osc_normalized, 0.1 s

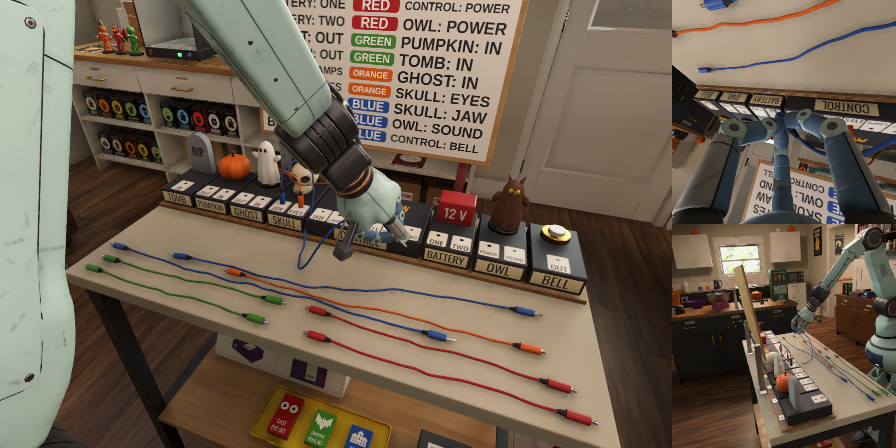R 472 -127 123, 49 -31 -82, 59 80 5, 1, tips 0 -6 141, 10 2 143, -10 2 143. Base. Camera -41 -224 491, 77 30 -56, 36 -93 0

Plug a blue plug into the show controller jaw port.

[0.011, 0.103, 0.014, 0.144, -0.080, -0.042, 1.00, 0.000, 0.000, 0.000, 0.000, 0.000, 0.000, 0.003, 0.006, -0.002, 0.000, 0.000, 0.000]
